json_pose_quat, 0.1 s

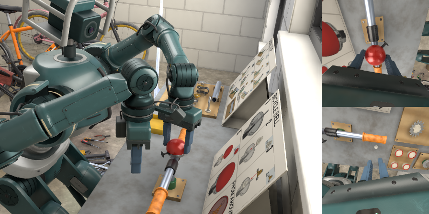R 357 -368 184, 0 1 -100, 34 -94 -1, 18. L 413 -143 114, 0 0 -100, -93 36 0, 57. Base. Camera 537 -1032 656, -18 88 -43, 97 23 6
{"right": {"position": [0.357, -0.368, 0.184], "rotation": [0.003, -0.985, -0.172, 0.000], "gripper": 0.018}, "left": {"position": [0.413, -0.143, 0.114], "rotation": [0.001, 0.564, -0.826, 0.002], "gripper": 0.057}, "base": [0.000, 0.000, 0.000]}

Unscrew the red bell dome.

{"left": {"position": [0.413, -0.143, 0.115], "rotation": [-0.003, 0.570, -0.821, 0.006], "gripper": 0.045}}
